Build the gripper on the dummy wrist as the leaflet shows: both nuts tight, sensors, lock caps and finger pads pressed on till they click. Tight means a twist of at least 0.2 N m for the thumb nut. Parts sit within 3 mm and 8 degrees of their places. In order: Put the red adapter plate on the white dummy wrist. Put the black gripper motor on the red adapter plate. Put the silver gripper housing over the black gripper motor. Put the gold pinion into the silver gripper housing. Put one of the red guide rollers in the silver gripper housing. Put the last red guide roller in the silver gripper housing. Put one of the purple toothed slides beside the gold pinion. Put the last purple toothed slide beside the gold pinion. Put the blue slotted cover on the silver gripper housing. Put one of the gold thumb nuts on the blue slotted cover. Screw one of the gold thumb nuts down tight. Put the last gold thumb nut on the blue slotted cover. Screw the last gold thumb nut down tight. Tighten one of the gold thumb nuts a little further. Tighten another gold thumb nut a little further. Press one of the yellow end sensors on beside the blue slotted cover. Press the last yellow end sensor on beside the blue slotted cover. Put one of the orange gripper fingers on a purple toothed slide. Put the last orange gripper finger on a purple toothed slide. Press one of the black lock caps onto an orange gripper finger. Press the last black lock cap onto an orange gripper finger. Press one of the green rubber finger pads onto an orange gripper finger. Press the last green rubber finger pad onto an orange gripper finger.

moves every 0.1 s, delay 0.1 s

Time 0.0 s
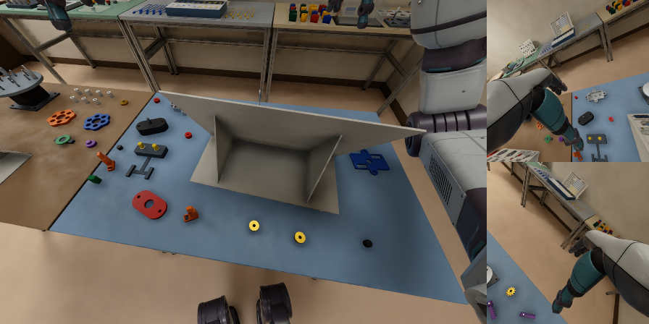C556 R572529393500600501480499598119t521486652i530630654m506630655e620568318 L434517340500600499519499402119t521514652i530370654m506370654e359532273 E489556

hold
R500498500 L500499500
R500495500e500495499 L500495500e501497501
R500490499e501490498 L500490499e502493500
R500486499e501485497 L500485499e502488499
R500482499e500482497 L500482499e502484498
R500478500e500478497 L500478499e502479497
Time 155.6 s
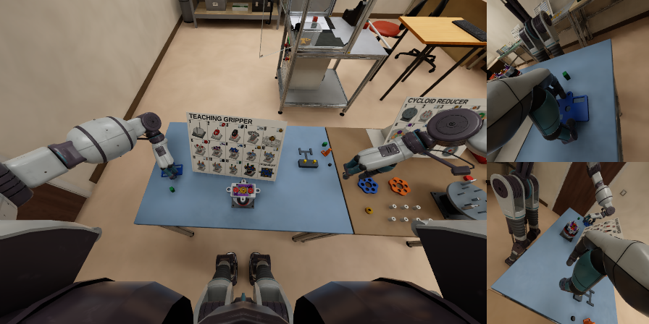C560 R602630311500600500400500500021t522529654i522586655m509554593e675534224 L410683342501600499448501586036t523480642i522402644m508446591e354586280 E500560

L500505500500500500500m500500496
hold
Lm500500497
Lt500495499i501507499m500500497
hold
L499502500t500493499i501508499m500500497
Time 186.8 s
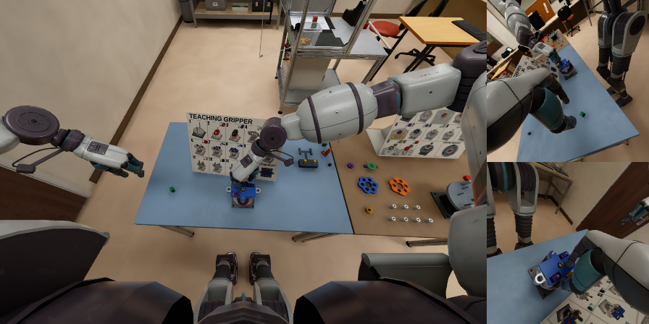C560 R507652317499600502412500452016t521532653i523583655m508554593e626545323 L402629311500600500400500500021t522470653i523414655m508446593e329529226 E500560

R488500537e488504508
R473500526e476503516
R472500506e476499516
R490501477e491497507
R511500464e510494495
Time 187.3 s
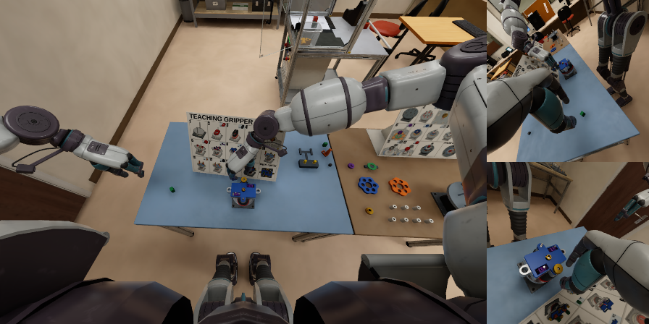C561 R499652318500600501412501452018t519531653i523583655m508554593e619546326 L403630310500600499400500500021t522470653i523414655m508446593e331529225 E500560

R520499474e518495488
R517500490e515499489
R508500503
hold
hold
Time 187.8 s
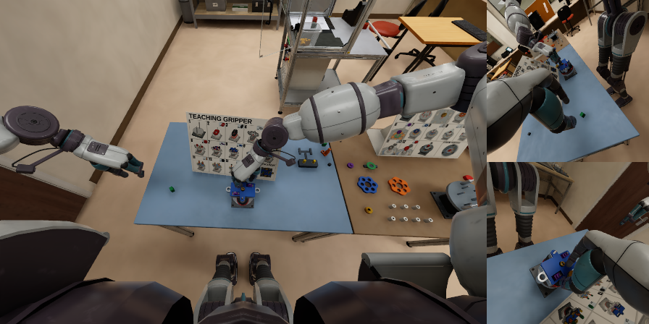C561 R504652315499600502412500452016t521532653i523583655m508554593e625545323 L402630311500600500400500500021t522470653i523414655m508446593e330529225 E500560

hold
R508500501
R513501506
R502501521
R485500532e483504512
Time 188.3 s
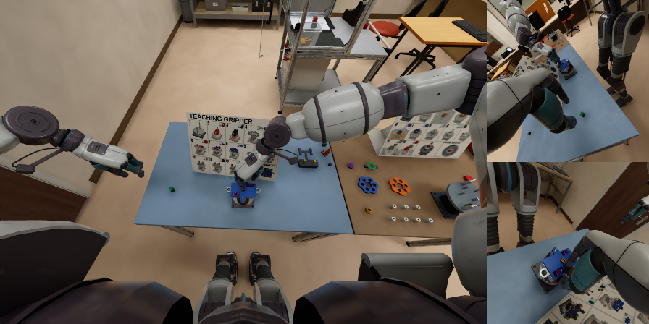C560 R505653320499600501413500452018t522532653i524589656m508554593e626546323 L402629311500600500400500500021t522470653i523414655m508446593e329529226 E500560

R473500524e474501518
R473501504e476498516
R490501476500500500500e492496505
R512499465e511493494
R527498478e524494485
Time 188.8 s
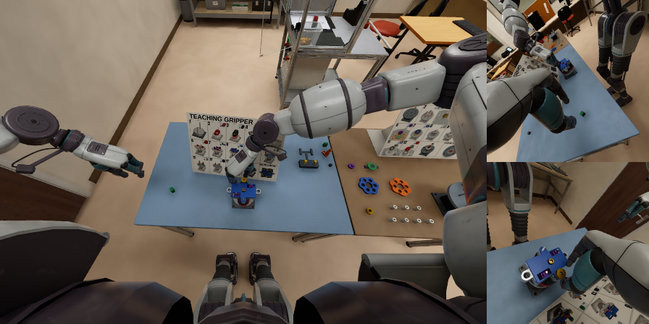C561 R501653316500600502413501452020t517528654i523583655m508554593e621544325 L403630311500600500400500500021t522470653i523414655m508446593e330529225 E500560

R527500498
R509500525
R487501536
R472501524e475502517
R473500504
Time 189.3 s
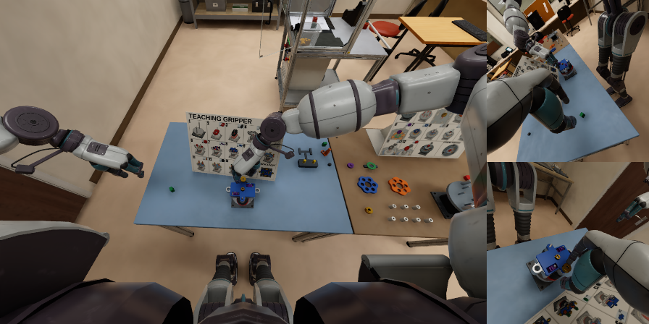C560 R501652324499600501413500451017t521532653i523585655m508554593e621546326 L402629311500600500400500500021t522470653i523414655m508446593e330529225 E500560

R492500476
R513500464e511493494
R527499478e523493485
R527500499e523498485
R508499526e507503495
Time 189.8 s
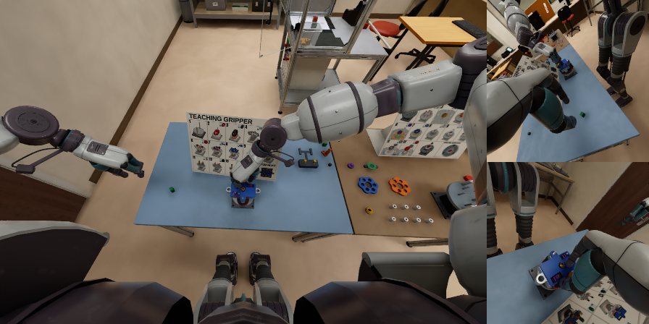C560 R506652316499600502412500452016t521532653i523583655m508554593e625543324 L402629311500600500400500500021t522470653i523414655m508446593e329529226 E500560

R487501535e487507509
R472500524e475503516
R473501503e476498515
R492501475e492495505
R513499465e511492494
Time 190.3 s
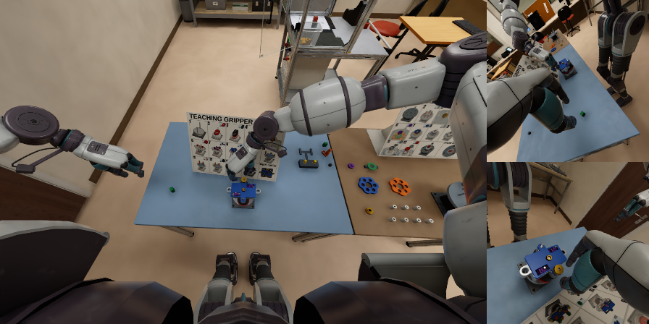C561 R499653319500600501413500451016t520532653i523583655m508554593e619544327 L403630311500600500400500500021t522470653i523414655m508446593e330529225 E500560

R527499478t501501500e524495485
R527500499t505505500
R509499526t501502500
R487500536
R472500524e474502517
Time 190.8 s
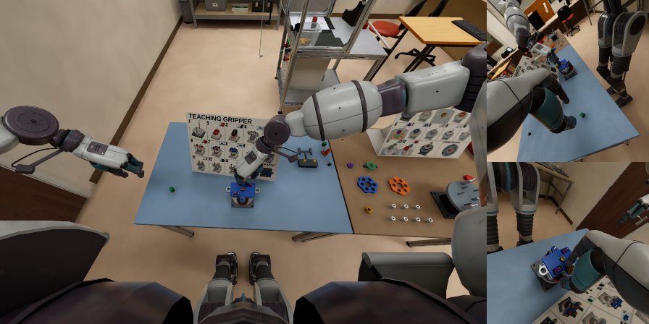C560 R504652322499600501413499451019t522533654i523591656m508554593e623545325 L402629311500600500400500500021t522470653i523414655m508446593e329529226 E500560

R473501503e475496517
R491501476e491493507
R513501464e510493494
R527498478e524494484
R527499499t506505499e524500483
